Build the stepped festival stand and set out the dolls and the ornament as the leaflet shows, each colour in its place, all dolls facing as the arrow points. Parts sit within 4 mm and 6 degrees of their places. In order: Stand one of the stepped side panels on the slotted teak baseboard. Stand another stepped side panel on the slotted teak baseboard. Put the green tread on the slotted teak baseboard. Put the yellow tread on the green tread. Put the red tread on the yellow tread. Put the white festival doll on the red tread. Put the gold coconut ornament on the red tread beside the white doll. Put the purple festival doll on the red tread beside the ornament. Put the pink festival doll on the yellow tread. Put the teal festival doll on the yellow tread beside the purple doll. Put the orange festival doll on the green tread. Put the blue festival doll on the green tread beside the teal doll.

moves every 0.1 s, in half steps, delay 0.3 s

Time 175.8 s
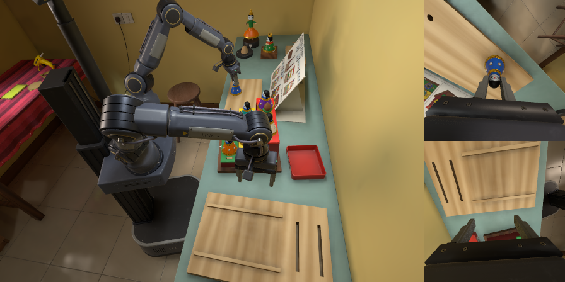C547 R518666357500600501403500525086e442587353 L512698542518598509457499590023e448587513

hold
hold
L497478499499500498497
L496458493
L491454471500504500500
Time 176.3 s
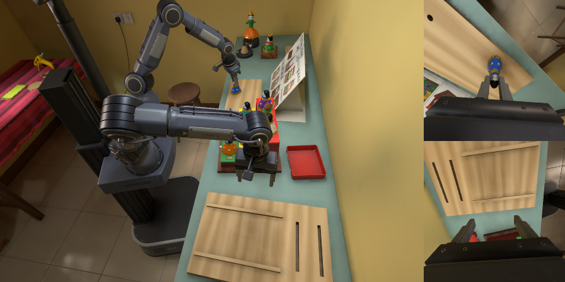C547 R518666357500600501403500525086e442587353 L512698542518598509457499590018e448587513

L488458449500510500500
L482466426500514500500
L477472409500516500500e466474461
L476472401500518500500
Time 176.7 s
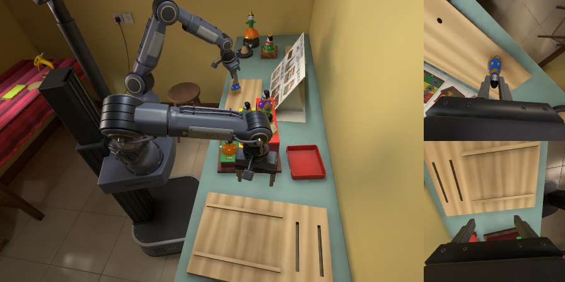C547 R518666357500600501403500525086e442587353 L511689536519598508460500592018e442582511

L476472401498518501500
L476474399498518501500
L475476403501518502500
L478474400500518500500
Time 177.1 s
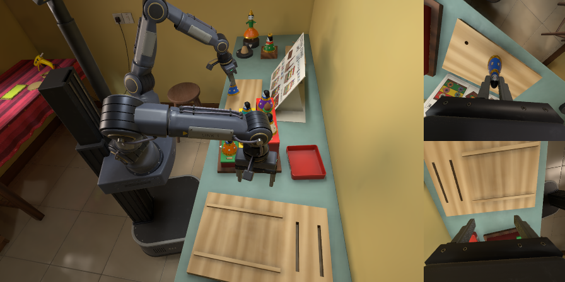C547 R518666357500600501403500525086e442587353 L507683518520598506471500596018e434576503

L479474402500518500500
L474476399500518500500
L472478400498518501500
L475478403498518501500
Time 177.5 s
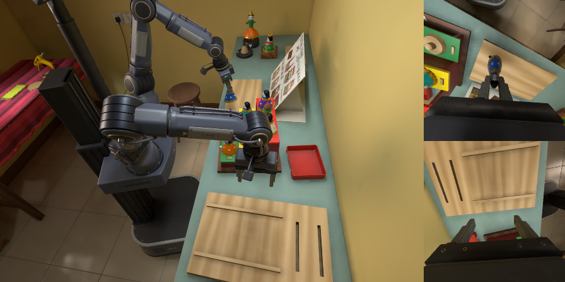C547 R518666357500600501403500525086e442587353 L502678496520598503484500599018e427573497

L481480403498518501500
L498482410500516500500
L515486422500514500500
L519504443500510500500e523512461
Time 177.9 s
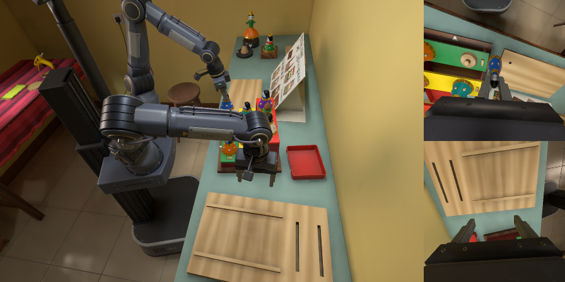C547 R518666357500600501403500525086e442587353 L497673474520598501498500600018e423572491

L516522465498506501500e527514466
L508534485
L501534497
L499522503
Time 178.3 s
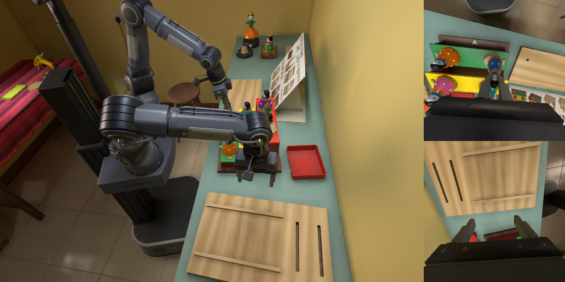C547 R518666357500600501403500525086e442587353 L500673459520598499506499600018e427574483

hold
hold
hold
L496504501502502499500
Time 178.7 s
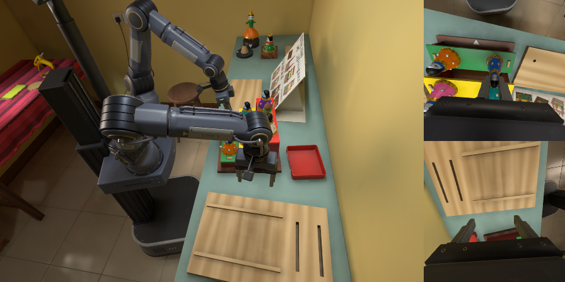C547 R518666357500600501403500525086e442587353 L501679458519598498507500600018e430576482

L496510501
L498510501
L499508503500500500507
hold
hold
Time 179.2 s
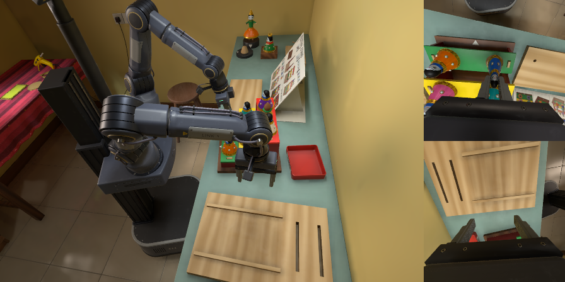C547 R518666357500600501403500525086e442587353 L501680458520598499508499600018e431576481

hold
hold
hold
L496500501
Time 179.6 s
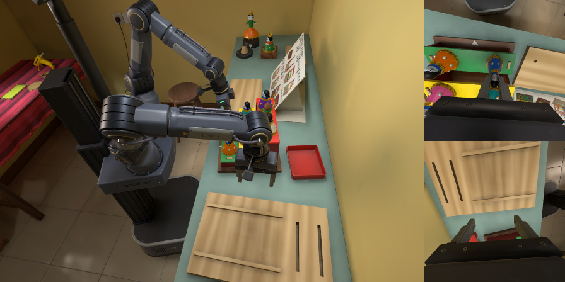C547 R518666357500600501403500525086e442587353 L501681458520598499508499600025e431576481

L496506501500500500497
L498512501500500500509
L499512503
L497510503500500500517
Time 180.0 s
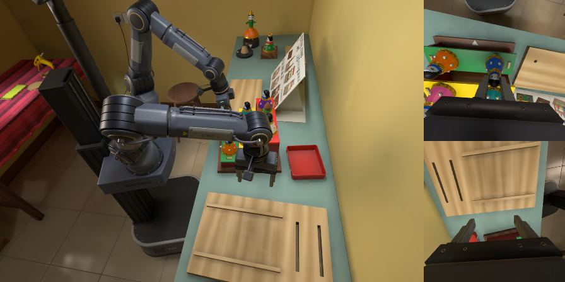C547 R518666357500600501403500525086e442587353 L501681458520598499508499600025e431576480

hold
L498502501
hold
hold
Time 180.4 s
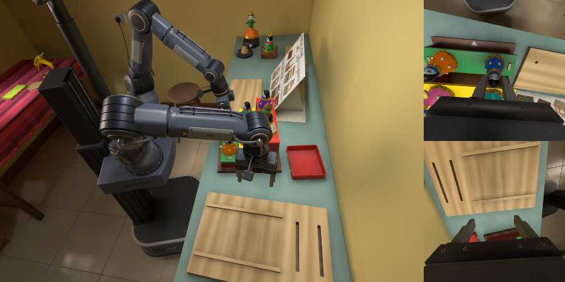C547 R518666357500600501403500525086e442587353 L501684458519598499508499600042e432577480

hold
L494480502
L490458503
L484440503
L476430504500500500540
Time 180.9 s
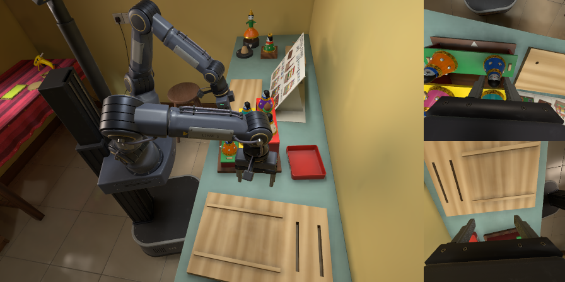C547 R518666357500600501403500525086e442587353 L501684458519598499508499600042e431577480

L466428505500500500540
L459430505500500500540
L461442504500500500540
L472456505500500500527
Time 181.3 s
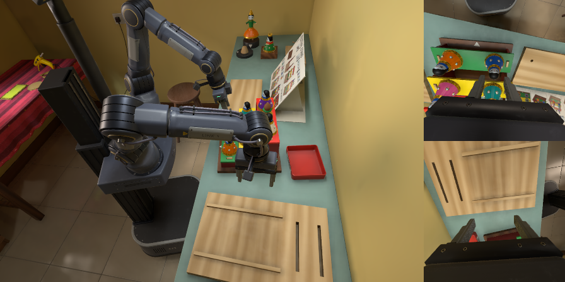C547 R518666357500600501403500525086e442587353 L497671458520598499508499600042e422572486

L484476503
hold
hold
hold
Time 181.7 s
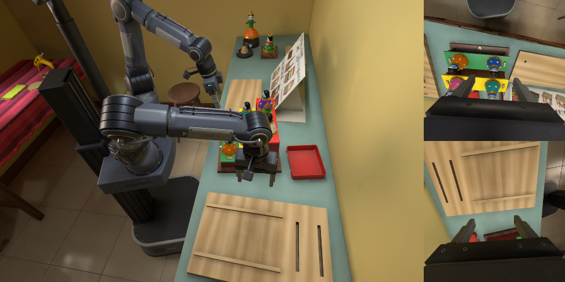C547 R518666357500600501403500525086e442587353 L491659458520598499508500600090e415570492

hold
hold
hold
hold
